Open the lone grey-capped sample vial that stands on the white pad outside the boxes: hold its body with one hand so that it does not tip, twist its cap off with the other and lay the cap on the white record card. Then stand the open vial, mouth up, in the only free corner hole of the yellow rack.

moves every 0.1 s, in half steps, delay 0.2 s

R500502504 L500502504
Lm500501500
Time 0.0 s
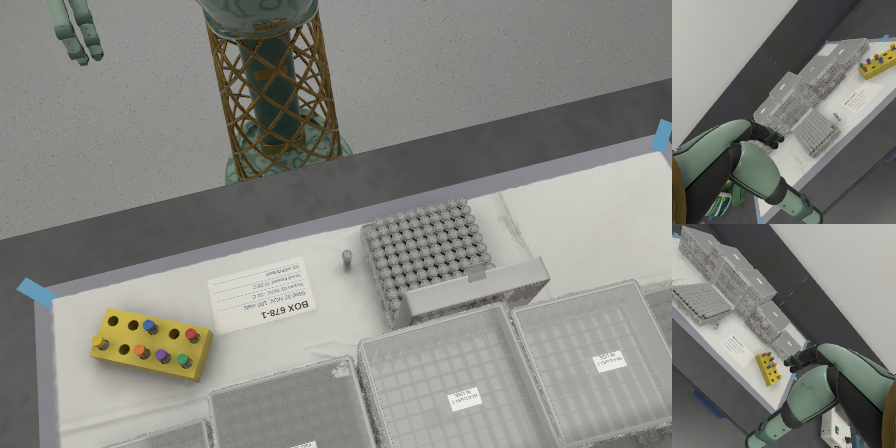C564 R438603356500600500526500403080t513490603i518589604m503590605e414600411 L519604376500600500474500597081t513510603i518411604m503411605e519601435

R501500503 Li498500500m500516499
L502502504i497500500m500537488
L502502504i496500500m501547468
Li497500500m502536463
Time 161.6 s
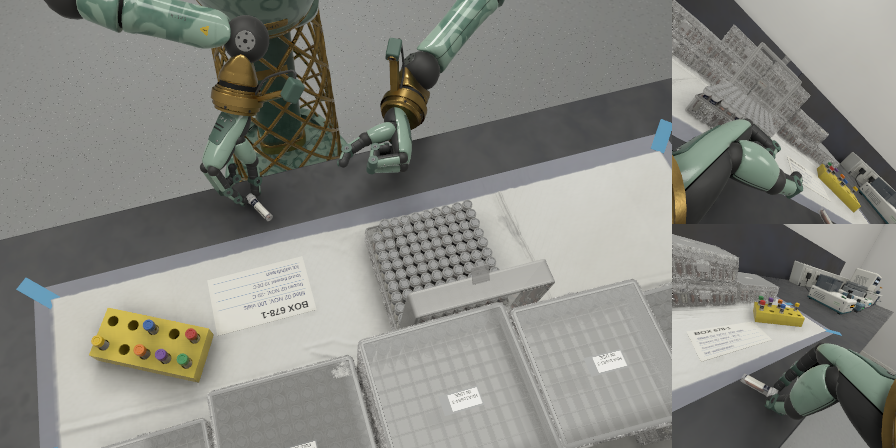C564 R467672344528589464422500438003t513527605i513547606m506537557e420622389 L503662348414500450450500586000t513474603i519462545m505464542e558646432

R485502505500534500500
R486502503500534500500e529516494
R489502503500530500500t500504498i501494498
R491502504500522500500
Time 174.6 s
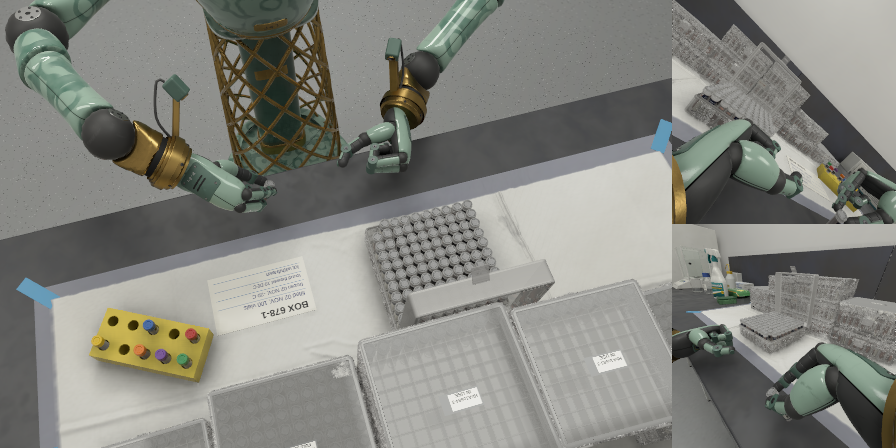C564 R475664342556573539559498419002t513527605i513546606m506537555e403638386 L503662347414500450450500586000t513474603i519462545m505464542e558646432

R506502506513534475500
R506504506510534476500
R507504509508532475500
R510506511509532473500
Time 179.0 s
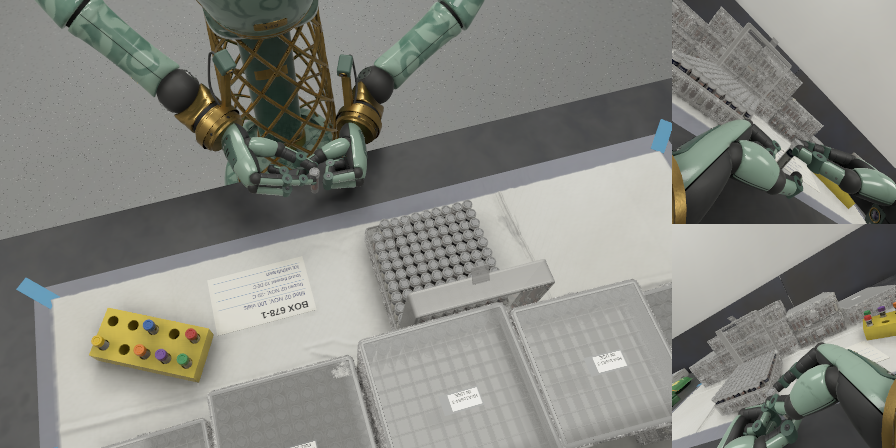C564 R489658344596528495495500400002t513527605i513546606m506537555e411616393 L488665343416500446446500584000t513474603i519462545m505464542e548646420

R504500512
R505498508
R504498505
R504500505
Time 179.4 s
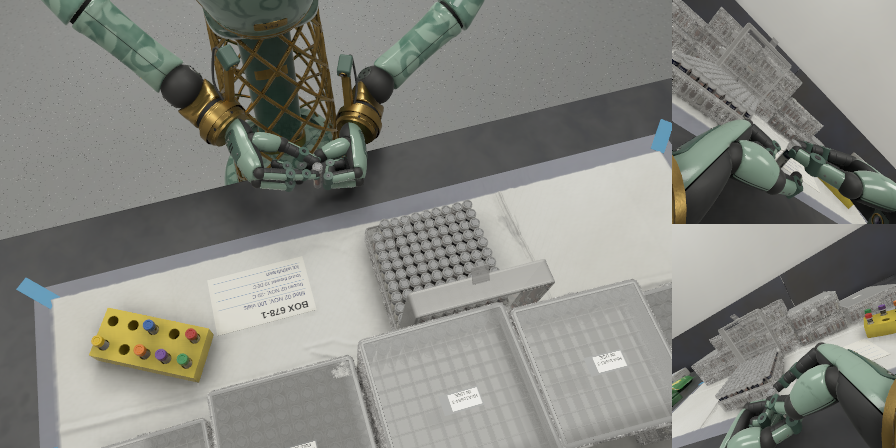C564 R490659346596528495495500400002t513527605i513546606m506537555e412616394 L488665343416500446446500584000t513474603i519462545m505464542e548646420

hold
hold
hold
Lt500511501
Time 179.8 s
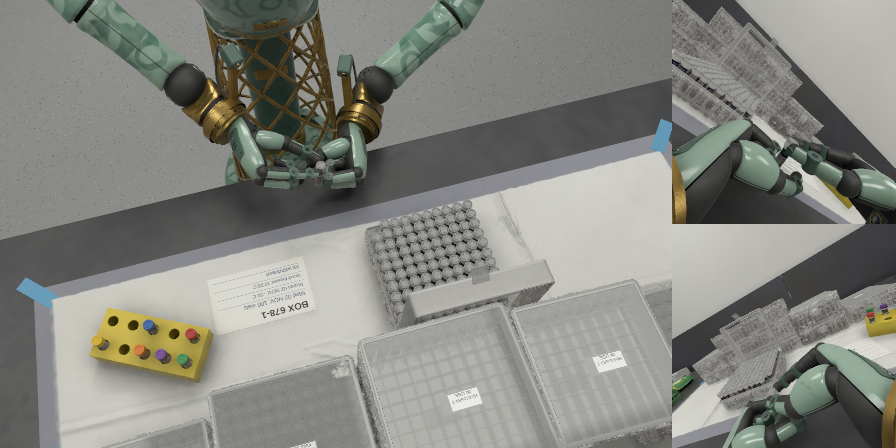C564 R491659346596528495495500400002t513527605i513546606m506537555e413615394 L488665343416500446446500584000t513474603i519462545m505464542e548646420

Lt500496499
Lt502479495
Lt502474494
Lt504475491
Lt504478489
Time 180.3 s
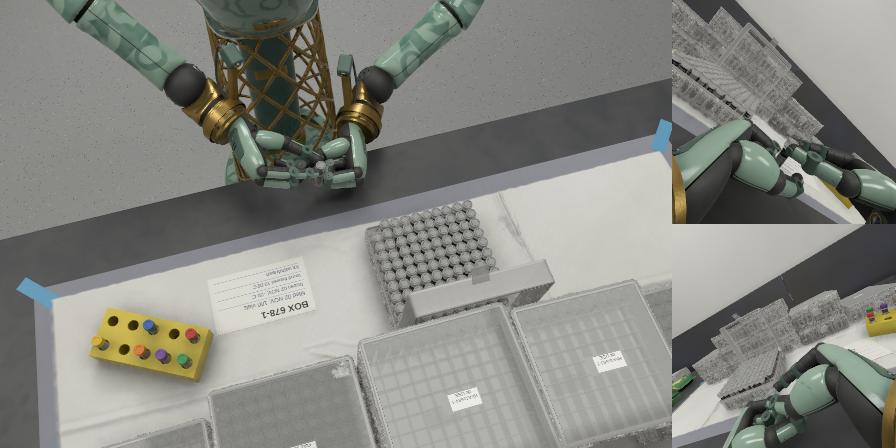C564 R491659346596528495495500400002t513527605i513546606m506537555e413615394 L488665343416500446446500584000t514472602i519462545m505464542e548646420

Lt505479488
Lt505478486
Rt501506498i501494498 Lt507479486
Lt507479485
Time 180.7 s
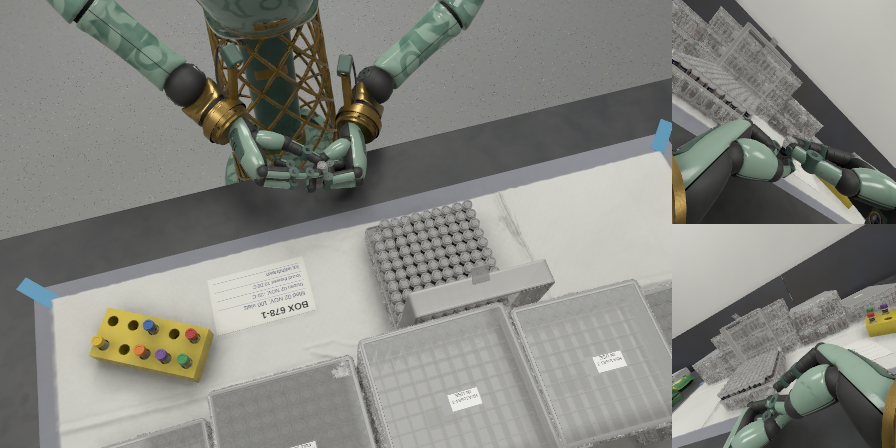C564 R491659346596528495495500400001t513528605i513546606m506537555e413615394 L488665343416500446446500584000t517452596i519462545m505464542e548646420

Rt501505499 Lt506480485i500500498
Rt500502500i501496499m500500501 Lt504480484
Ri501497499 Lt503480484
Lt502480484
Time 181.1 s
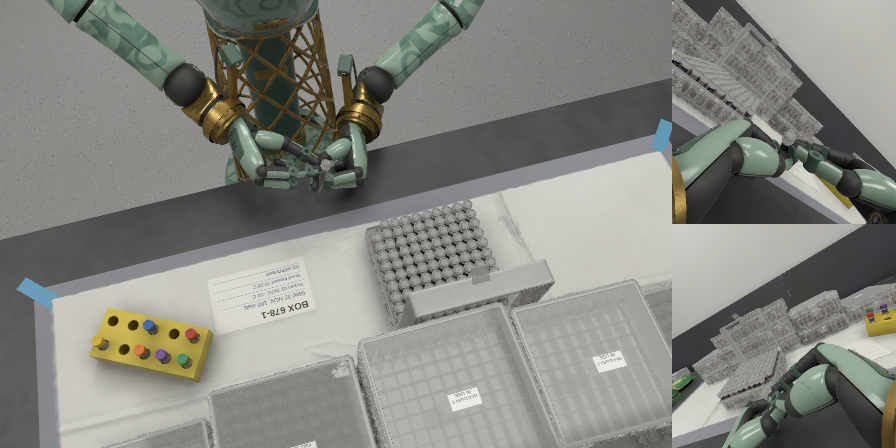C564 R491659346596528495495500400000t513532604i514542605m506537555e413615394 L488665343416500446446500584000t525448594i519462546m505464542e548646420

Rt500503499i500497499m500500501 Lt501481484
Lt500481484
hold
Ri501496498
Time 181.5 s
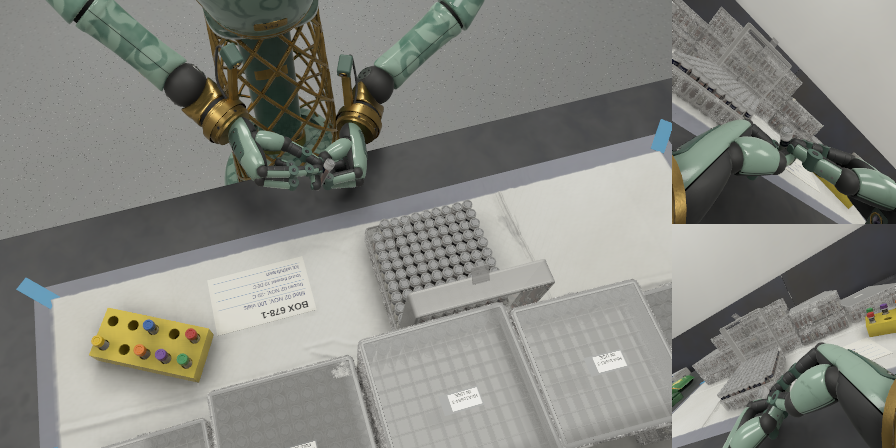C564 R491659346596528495495500400000t514531604i515541605m506537556e413615394 L488665343416500446446500584000t530446592i520462546m505464542e548646420

Rt500504499i501495498
Rt499503499i500497499
Ri500497499
hold
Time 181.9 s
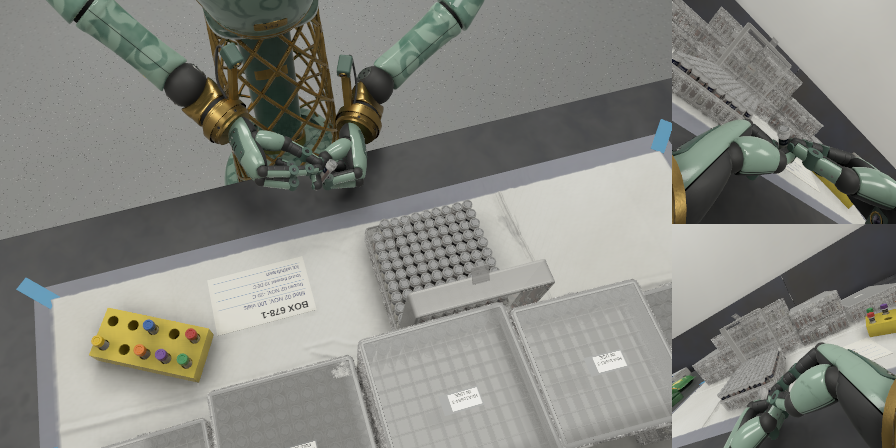C564 R491658346596528495495500400000t514532604i515541605m506537557e413615394 L488665343416500446446500584000t531445591i519462546m505464542e548646420

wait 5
R496496502
R493492503
R493494503
Rt500502499i501497499
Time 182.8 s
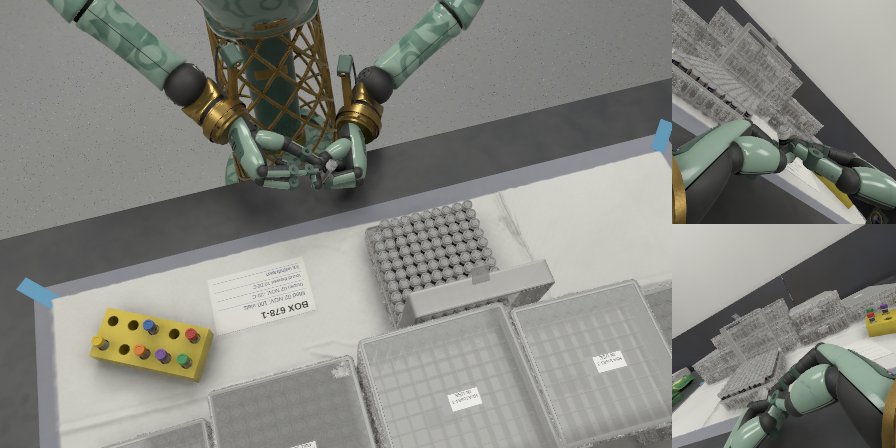C564 R491658346596528495495500400000t514532604i514541605m506537557e413615394 L488665343416500446446500584000t532445591i519462546m505464542e548646420

hold
hold
hold
Rt500503500i500497499
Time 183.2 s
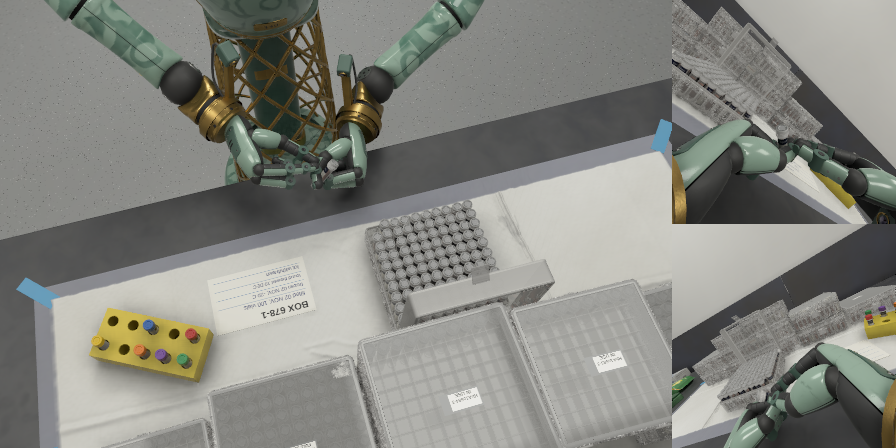C564 R490658346596528495495500400000t513531604i515541605m506537557e412615394 L488665343416500446446500584000t532444590i519462546m505464542e548646420

R495496504t500502500i500499500m500499501
R488492504t500497500i499506501m500499503
R479490504t499491500i498514501m500500505
R471490501t500489501i499513500
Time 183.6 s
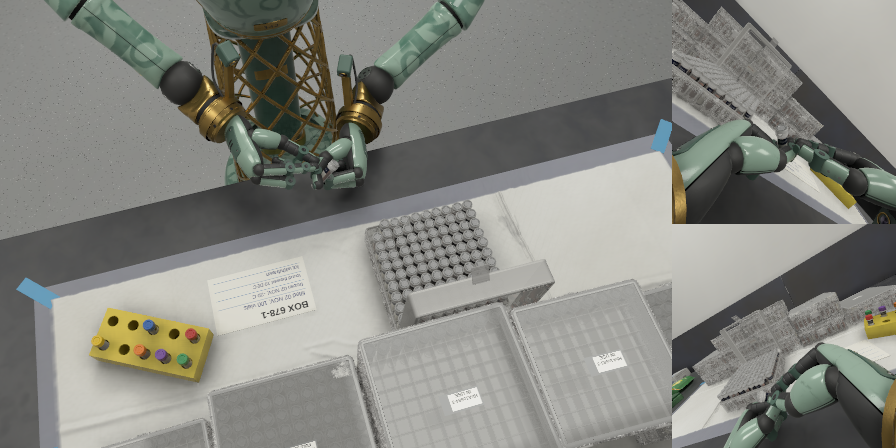C564 R489657346596528495495500400000t513531604i515542605m506537557e411614395 L488665343416500446446500584000t533444590i519462546m505464542e548646420

R465492500i499513499
R462494498t500495500
R469498498
hold
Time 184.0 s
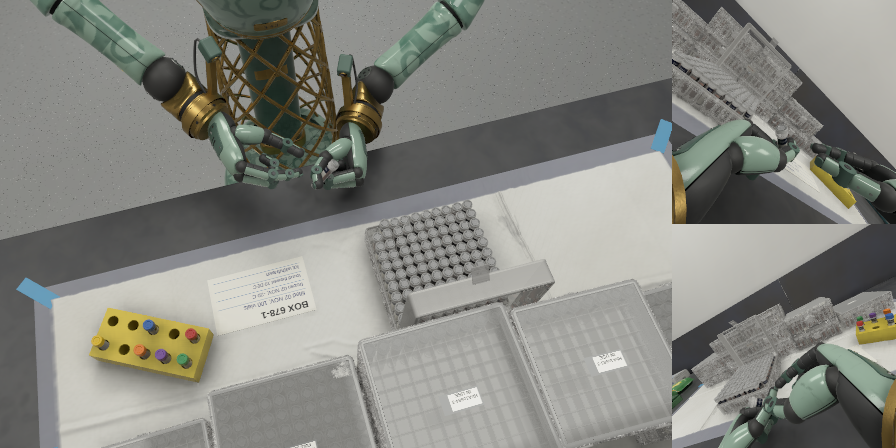C564 R483655346596528495495500400012t513521605i513555605m506537562e403615397 L488665343416500446446500584000t533444590i519462546m505464542e548646420

hold
hold
hold
hold
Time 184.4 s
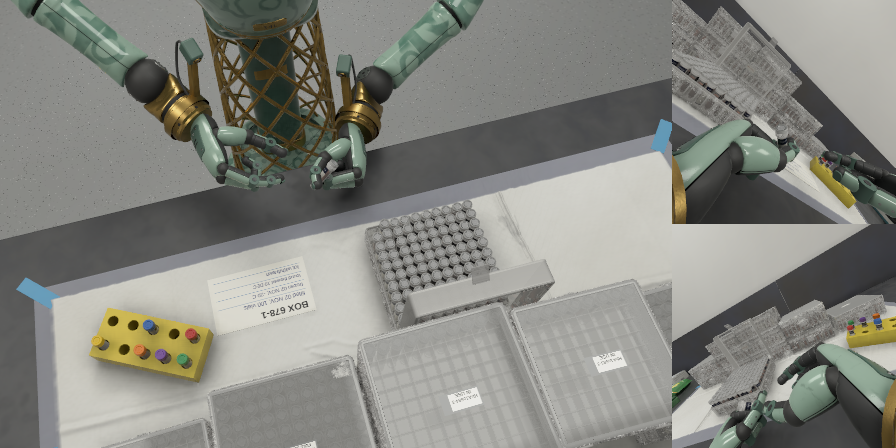C564 R480655345596528495495500400015t513520604i513558605m506537562e401616397 L488665343416500446446500584000t533444590i519462546m505464542e548646420

R495498501 L497502505502500492500
R488498500 L494504506507502485500
R483500501 L490506505511504478500
R480500502 L488508504514504473500
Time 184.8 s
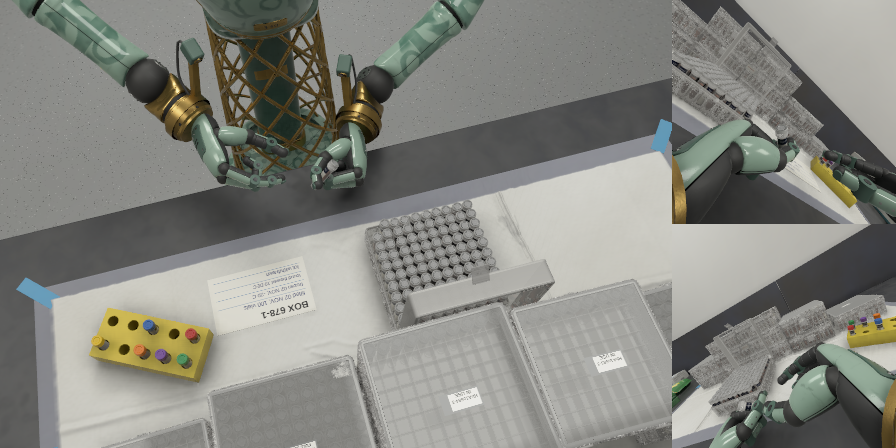C564 R480655345596528495495500400015t513520604i513558605m506537562e401616397 L488666343416502446446501584000t533444590i519462546m505464542e548645420

R479500499500498500500 L487510506514504469500
R482500499500496500500 L487510506514504469500
R487502499501490498500 L487510506514504469500
R489504498501486498500 L487510506516504470500
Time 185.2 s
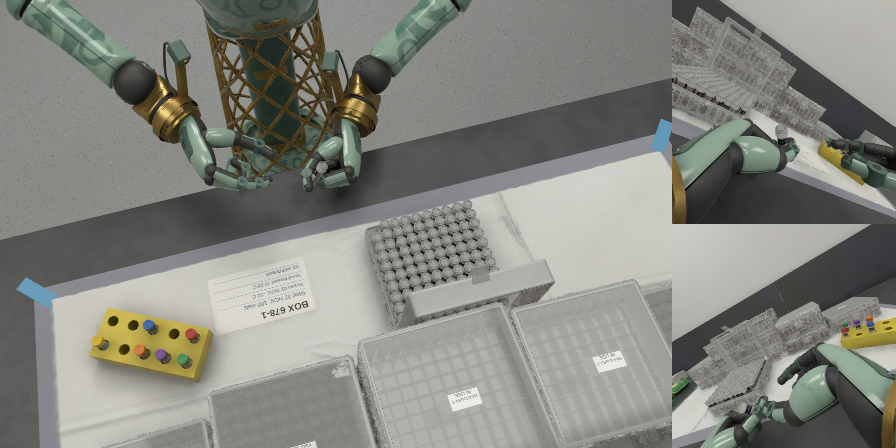C564 R476655344596528496495500400015t513520604i513558605m506537562e396618398 L486668344417523449449503586000t533444590i519462546m505464542e545636420

R494508499499484497500 L488510504515504472500
R498508499499480497500 L488510504512504472500
R503508499500480500500 L490508505512504477500
R495506497500488500500 L494506506509502482500
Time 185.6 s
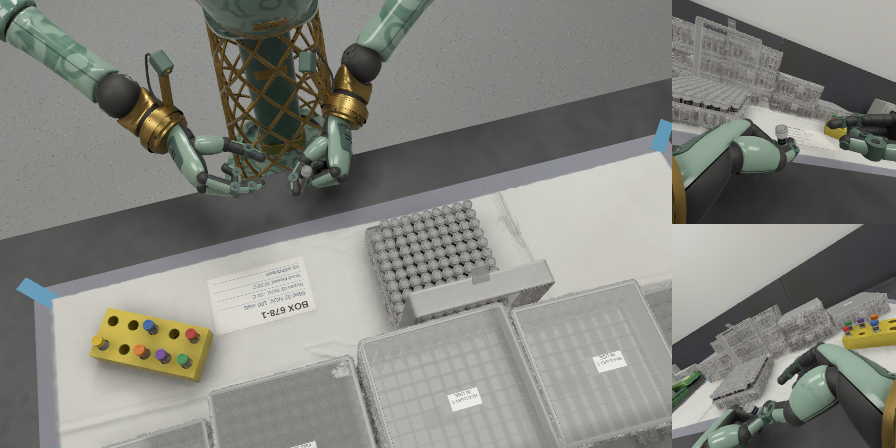C564 R473656344596526505505500400015t513520604i513558605m506537562e389628396 L483671345423547456452504588000t533444590i519462546m505464542e536624419

R495504497498490499500 L495506504508502484500
R500504500499486497500 L494506506508502484500
R505506503499482497500 L492508505510502480500
R507508504499482497500 L492510505511502478500
